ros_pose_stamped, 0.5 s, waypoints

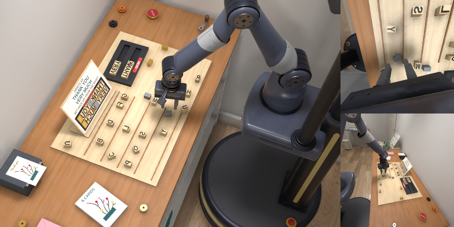R 442 173 74, 1 0 -100, 96 27 1, 36. Base. Camera 114 1169 1617, 17 -52 -84, -93 -36 4
pose: {position: {x: 0.4420, y: 0.1730, z: 0.0736}, orientation: {x: 0.606, y: 0.795, z: 0.003, w: 0.003}}
gripper: {position: 0.0363}
base: {forward: 0.0000, left: 0.0000, turn_left: 0.000}

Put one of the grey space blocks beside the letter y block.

pose: {position: {x: 0.4435, y: 0.1806, z: 0.0451}, orientation: {x: 0.519, y: 0.855, z: 0.001, w: 0.002}}
base: {forward: 0.0002, left: -0.0002, turn_left: 0.000}
